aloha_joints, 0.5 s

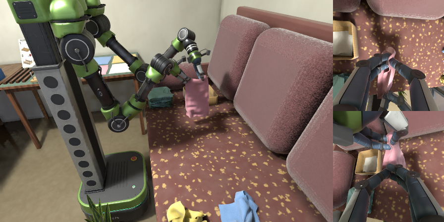R joints -7 7 136 48 -88 104, 544 -62 1004, 67 24 -70, 9 -97 -24, 0, tips 0 -5 146, 12 4 148, -12 7 146. L joints -20 36 100 40 -99 120, 630 -61 1001, 31 -14 -94, -8 -99 12, 0, tips 0 9 145, 12 -4 146, -12 -5 147. Torso joints 519. Base. Camera 322 -1043 1454, 9 83 -55, 99 -14 -5
[-0.356, 0.632, 1.751, 0.696, -1.732, 2.095, 0.00, 0.000, 0.009, 0.145, 0.012, -0.004, 0.146, -0.012, -0.005, 0.147, -0.116, 0.121, 2.376, 0.844, -1.544, 1.816, 0.00, 0.000, -0.005, 0.146, 0.012, 0.004, 0.148, -0.012, 0.007, 0.146, 0.519, 0.000, 0.000, 0.000]

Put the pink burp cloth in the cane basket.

[-0.184, 0.690, 1.721, 0.818, -1.802, 2.015, 0.00, 0.000, -0.017, 0.130, 0.012, 0.017, 0.135, -0.012, 0.016, 0.135, -0.295, 0.291, 2.243, 0.727, -1.463, 1.919, 0.00, 0.000, 0.008, 0.139, 0.012, -0.009, 0.142, -0.012, -0.001, 0.143, 0.519, 0.000, 0.000, 0.000]
